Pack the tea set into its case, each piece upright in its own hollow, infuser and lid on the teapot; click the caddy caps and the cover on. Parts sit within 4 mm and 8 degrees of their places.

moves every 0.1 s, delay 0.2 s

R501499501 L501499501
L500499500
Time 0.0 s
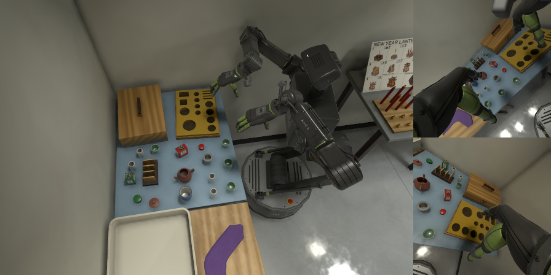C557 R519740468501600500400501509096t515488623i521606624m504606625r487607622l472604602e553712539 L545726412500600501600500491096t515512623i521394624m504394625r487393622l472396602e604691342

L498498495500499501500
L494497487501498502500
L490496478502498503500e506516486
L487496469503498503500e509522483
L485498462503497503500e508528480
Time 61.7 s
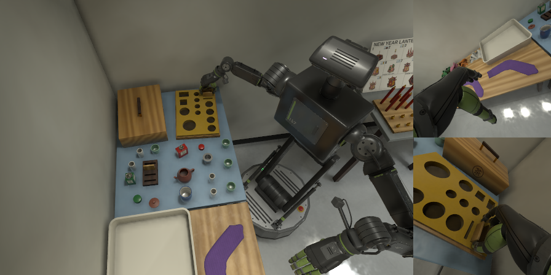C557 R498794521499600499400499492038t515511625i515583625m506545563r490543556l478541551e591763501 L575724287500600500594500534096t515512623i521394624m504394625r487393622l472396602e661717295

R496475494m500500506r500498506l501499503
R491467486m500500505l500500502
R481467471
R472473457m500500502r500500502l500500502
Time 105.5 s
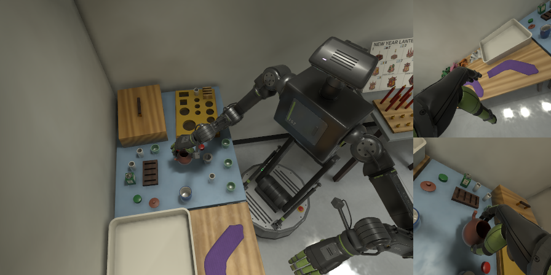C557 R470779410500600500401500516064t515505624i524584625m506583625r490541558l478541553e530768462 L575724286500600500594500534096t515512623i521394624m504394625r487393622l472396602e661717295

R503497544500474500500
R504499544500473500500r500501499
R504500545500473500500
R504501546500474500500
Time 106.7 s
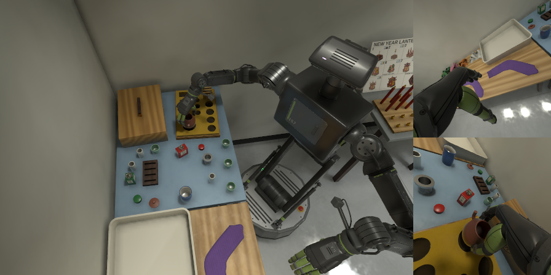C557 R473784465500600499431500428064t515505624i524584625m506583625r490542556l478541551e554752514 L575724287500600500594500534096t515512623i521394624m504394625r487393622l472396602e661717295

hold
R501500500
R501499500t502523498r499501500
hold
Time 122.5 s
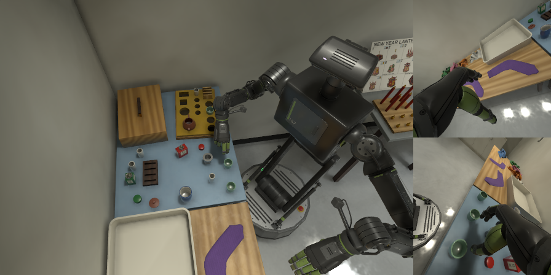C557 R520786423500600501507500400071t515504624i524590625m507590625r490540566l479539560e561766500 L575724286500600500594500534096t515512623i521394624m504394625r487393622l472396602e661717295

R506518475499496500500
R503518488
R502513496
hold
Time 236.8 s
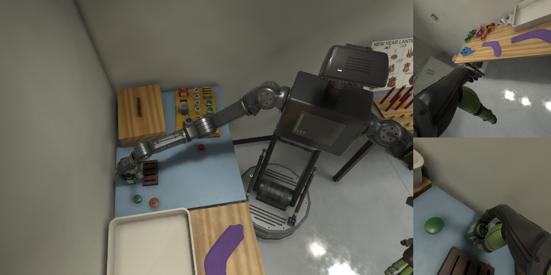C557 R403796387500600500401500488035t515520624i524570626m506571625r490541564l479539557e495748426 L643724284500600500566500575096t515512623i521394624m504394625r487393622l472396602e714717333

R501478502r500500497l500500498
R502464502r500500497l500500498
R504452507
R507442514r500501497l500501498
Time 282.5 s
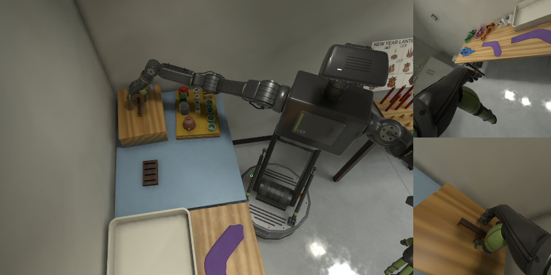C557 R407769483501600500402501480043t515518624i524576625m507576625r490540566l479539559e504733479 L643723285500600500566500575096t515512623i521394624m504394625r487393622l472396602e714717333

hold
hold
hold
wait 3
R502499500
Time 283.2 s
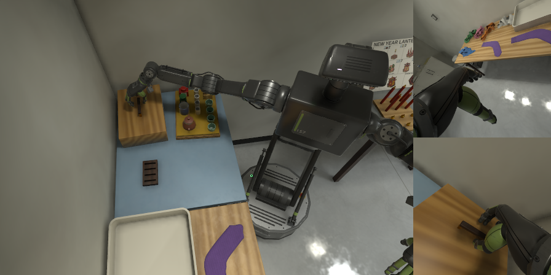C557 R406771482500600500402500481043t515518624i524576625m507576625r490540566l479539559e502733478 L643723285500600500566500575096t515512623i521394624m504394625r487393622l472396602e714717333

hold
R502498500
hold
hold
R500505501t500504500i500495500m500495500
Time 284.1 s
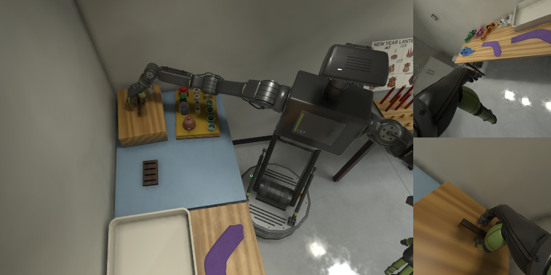C557 R406774483500600500402500480036t515521624i524572625m507572625r490540566l479539559e502733477 L643723285500600500566500575096t515512623i521394624m504394625r487393622l472396602e714717333

Rt500503500i500495500m500495500
Rt500503500i500495500m500495500
Rt500504500i500495500m500495500
Ri500495500m500495500
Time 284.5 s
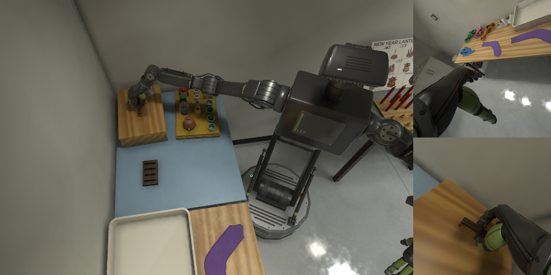C557 R406776483500600500402500480027t515524624i524566625m507566625r490540566l479539559e503734477 L643723285500600500566500575096t515512623i521394624m504394625r487393622l472396602e714717333

Rt500498500i500495500m500495500
Rm500495500
Rt500504499i500498499m500498499
Rt500512498i499496498m499496498r500500498l500500498
Rt501518496i498493497m499494496r500500497l501500497
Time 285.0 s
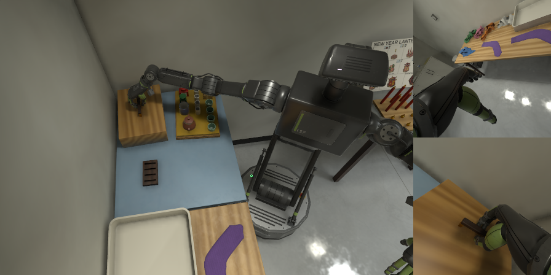C557 R406776483499600500402499480020t515525624i524560626m507560626r490540566l479539559e503734477 L643723285500600500566500575096t515512623i521394624m504394625r487393622l472396602e714717333

Rt501515495i498493497m499493496r500500497
Rt501514495i499491497m500492496r500500497l501501497
Rt501514496m500492497r500500497
Rl500500498
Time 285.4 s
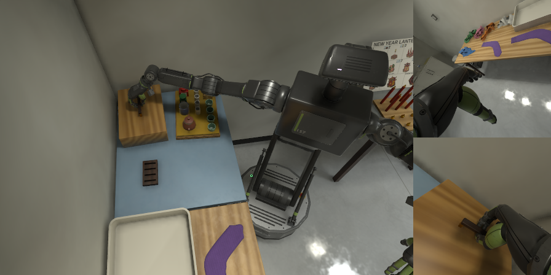C557 R406776483500600500402500480011t515532623i523559625m506559624r490540563l479539557e503735477 L643723285500600500566500575096t515512623i521394624m504394625r487393622l472396602e715717333

Rr500501497l500500498
Rl500500498
R501494500
R501488500r500501498l500501498
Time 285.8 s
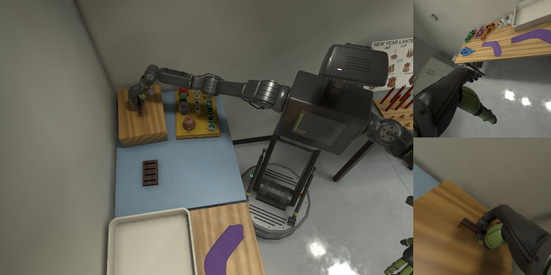C557 R406776483500600500402500480011t515532623i524558625m506559625r490540560l479540554e503734477 L643723285500600500566500575096t515512623i521394624m504394625r487393622l472396602e715717333

R502475499
R505462500
R511453501r500501499l500501499
R518451501
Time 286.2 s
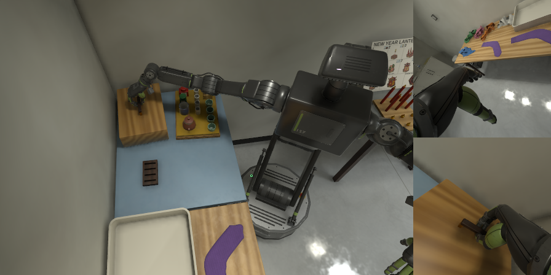C557 R406772483500600500402500480011t515532623i524558625m506559625r490542557l478541552e503733478 L643723285500600500566500575096t515512623i521394624m504394625r487393622l472396602e715717333

R526456502
R534463504500501499500
R541470505500502499500
R546477505500502500500
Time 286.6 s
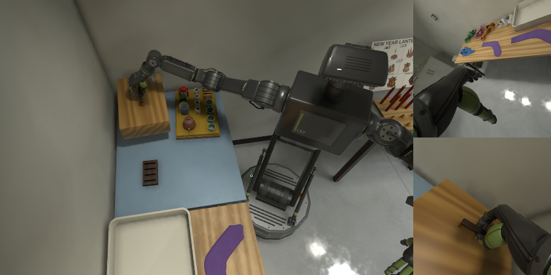C557 R413753484499600500402499480011t515532624i524558625m506558625r490542556l478542551e506732482 L643723285500600500566500575096t515512623i521394624m504394625r487393622l472396602e715717333

R549484506500503500500
R550490506499503499500e532516512
R551494505499503499500
R551497505500503499500
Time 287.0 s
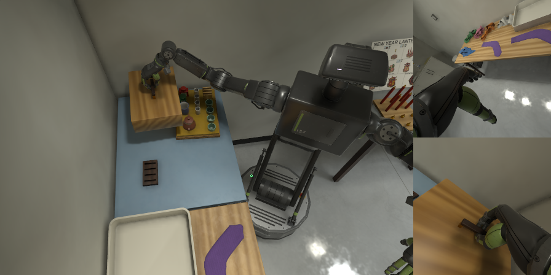C557 R431743486499600501401499484011t515532624i524558625m506558625r490542556l478542551e517738488 L643723285500600500566500575096t515512623i521394624m504394625r487393622l472396602e715717333

R551498505499503499500
R551499505499503499500
R550499505e543507509
R550500505500502499500t502515495r499501499e545505509
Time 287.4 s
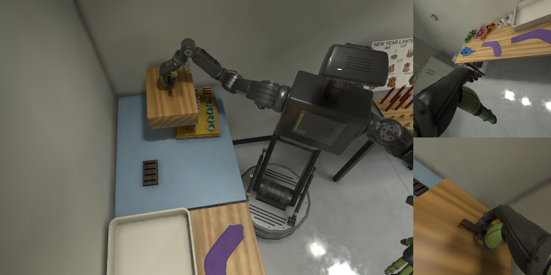C557 R453742489499600500401499488011t515532624i524558625m506558625r490542556l478542551e531745491 L643723285500600500566500575096t515512623i521394624m504394625r487393622l472396602e714717333

R547501505500502499500e540507503
R540504504499502499500e539505501
R528506503e535500502
R516507501e523501500
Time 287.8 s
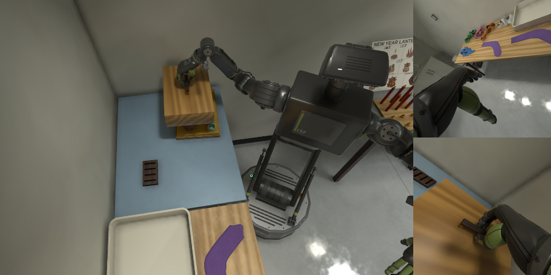C557 R474743492499600501400499492011t515532624i524558625m506558625r490543556l478542551e549749493 L643723285500600500566500575096t515512623i521394624m504394625r487393622l472396602e714717333

R507505500
R501502499
hold
hold
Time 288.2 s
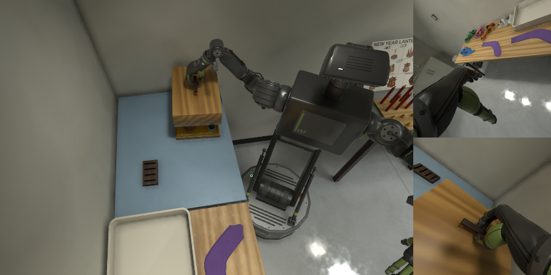C557 R482746493499600500400499493011t515532623i524558625m506558625r489543556l478542551e559750493 L644723285500600500566500575096t515512623i521394624m504394625r487393622l472396602e715717333

hold
hold
hold
hold
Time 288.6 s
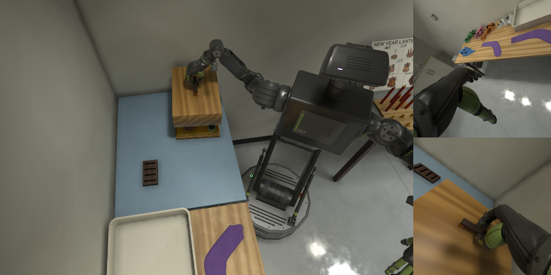C557 R482746493500600500400500493011t515532623i524558625m506558625r489543556l478542551e559750493 L643723285500600500566500575096t515512623i521394624m504394625r487393622l472396602e715717333

hold
hold
R499499499
hold
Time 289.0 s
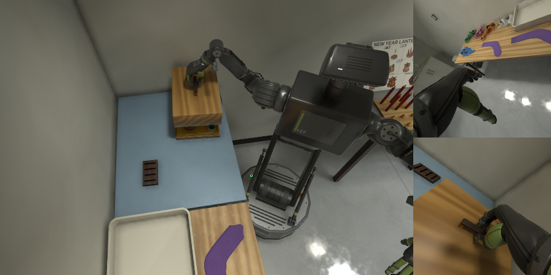C557 R482746493500600500400500493011t515532623i524558625m506558625r489543556l478542551e559750493 L643723285500600500566500575096t515512623i521394624m504394625r487393622l472396602e715717333

hold
hold
R499505498
R499513497501500500500
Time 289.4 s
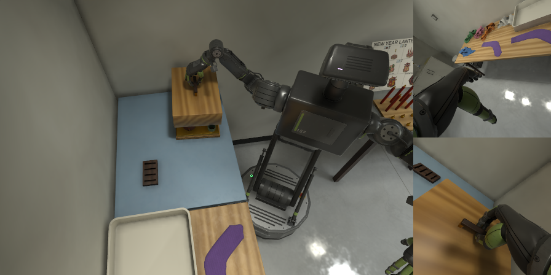C557 R482746493500600500400500493011t515532623i524558625m506558625r489543556l478542551e559750493 L643723285500600500566500575096t515512623i521394624m504394625r487393622l472396602e715717333

R499520498
R499524498501501500500
R500527499
R500526499
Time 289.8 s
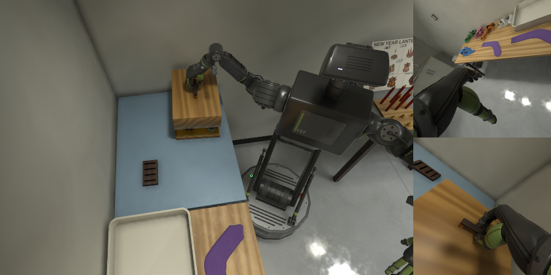C557 R482752492500600500400500493011t515532623i524558625m506558625r489543556l478542551e561753491 L643723285500600500566500575096t515512623i521394624m504394625r487393622l472396602e715717333

R500521500
R500513499
R500505499
hold
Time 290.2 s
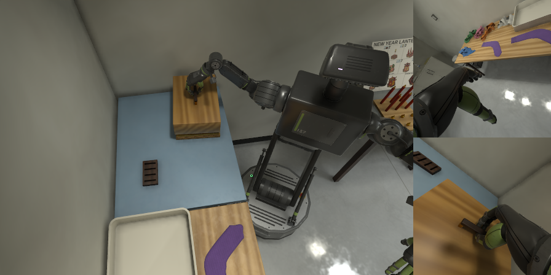C557 R482763492500600501400500494011t516532623i524558625m506558625r489543556l478542551e566758485 L643723285500600500566500575096t515512623i521394624m504394625r487393622l472396602e715717333

hold
hold
hold
R500499499500500499500
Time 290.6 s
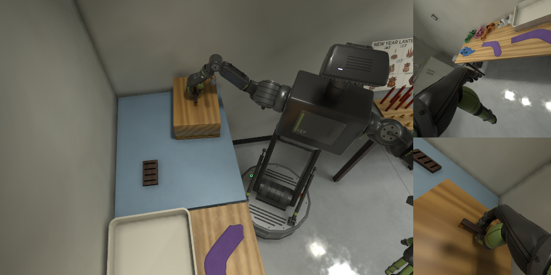C557 R482765492500600501400500494011t516532623i524558625m506558625r489543556l478542551e566758484 L643723285500600500566500575096t515512623i521394624m504394625r487393622l472396602e715717333

R499501500
R499502500500499499500
R500503500
R500503499
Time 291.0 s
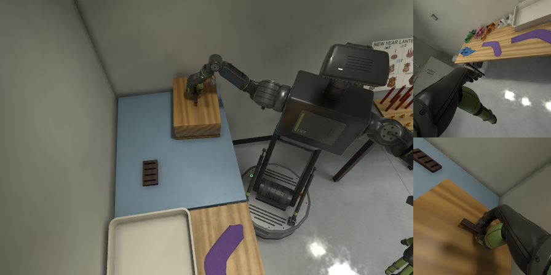C557 R482766492501600501400501494011t515532623i524558625m506558625r489543556l478542551e566758485 L644723285500600500566500575096t515512623i521394624m504394625r487393622l472396602e715717333

R500503499
R500503499
R500505499
R499499499500500500500
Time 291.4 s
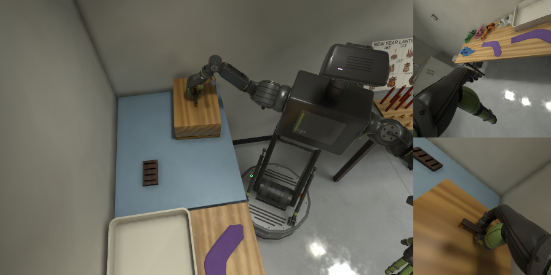C557 R482767493501600501400501493011t515532623i524558625m506558625r489543556l478542551e567759484 L644723285500600500566500575096t515512623i521394624m504394625r487393622l472396602e715717333

R499498500
hold
hold
hold
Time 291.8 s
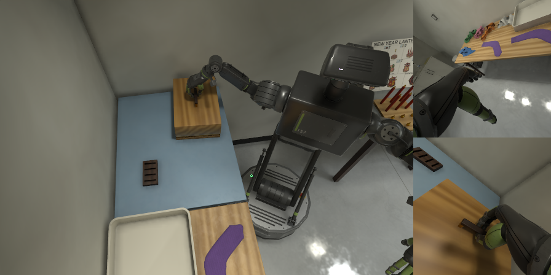C557 R482767492501600501400501493011t515532623i524558625m506558625r489543556l478542551e567759484 L644724285500600500566500575096t515512623i521394624m504394625r487393622l472396602e715717333

hold
hold
R500495499
R500492499
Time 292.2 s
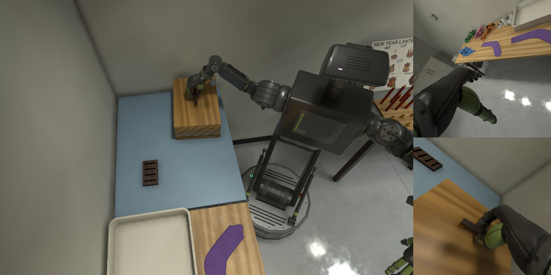C557 R482768493501600501400501493011t515532623i524558625m506558625r489543556l478542551e567759484 L644723285500600500566500575096t515512623i521394624m504394625r487393622l472396602e715717333

R500492498501501499500t502516495i498493498m499493497
R500493498
hold
hold
